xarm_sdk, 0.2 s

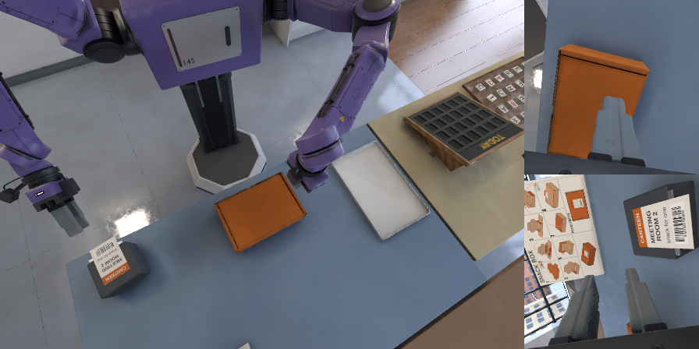R 458 -455 224, 82 10 -56, -56 -7 -83, 30. L 555 106 224, 0 0 -100, 99 16 0, 0. Base. Camera 715 -94 835, -34 17 -93, 38 92 4
right.set_servo_cartesian([457.9, -455.3, 224.3, -124.1, -0.3, -83.1])
right.set_gripper_position(268)
left.set_servo_cartesian([555.2, 106.2, 223.9, -180.0, 0.1, 98.9])
left.set_gripper_position(0)
base.move(0.0, 0.0, 0.0)

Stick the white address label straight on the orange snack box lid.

right.set_servo_cartesian([458.5, -456.5, 223.2, -124.1, -0.2, -83.0])
left.set_servo_cartesian([556.0, 104.9, 223.4, -179.9, 0.0, 98.9])
left.set_gripper_position(2)
base.move(12.1, -0.3, -2.9)
